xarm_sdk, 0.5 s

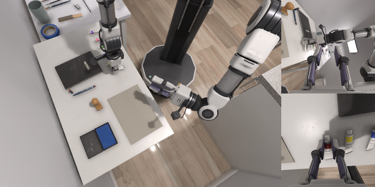R 518 -321 31, 4 -5 -100, -74 -67 0, 18. L 615 -98 206, -19 -98 -2, -31 4 95, 32. Camera 875 -103 753, -35 -6 -94, -29 96 5
right.set_servo_cartesian([517.7, -321.1, 31.1, 179.8, -3.6, -47.8])
right.set_gripper_position(157)
left.set_servo_cartesian([614.8, -97.7, 205.5, 91.2, -18.1, -11.3])
left.set_gripper_position(283)

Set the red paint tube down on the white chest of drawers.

right.set_servo_cartesian([519.1, -321.0, 16.7, 179.8, -3.8, -47.7])
right.set_gripper_position(134)
left.set_servo_cartesian([614.5, -97.2, 205.7, 91.1, -18.1, -11.3])
